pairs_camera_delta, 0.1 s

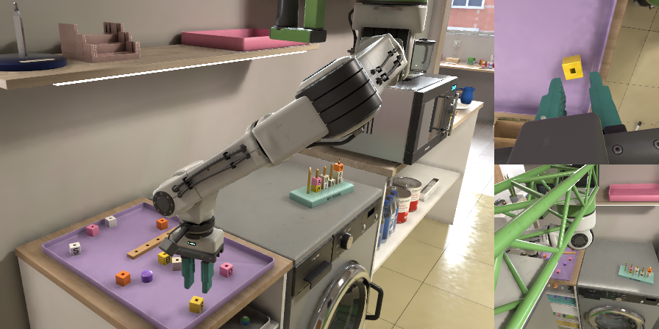R -102 244 902, -3 93 36, 94 14 -30, 29. Base. Camera 624, 3 -93 -35

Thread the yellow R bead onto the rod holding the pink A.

position x=-1 y=+3 z=+2 rotation rx=-0.1 ry=-0.1 rz=+0.1
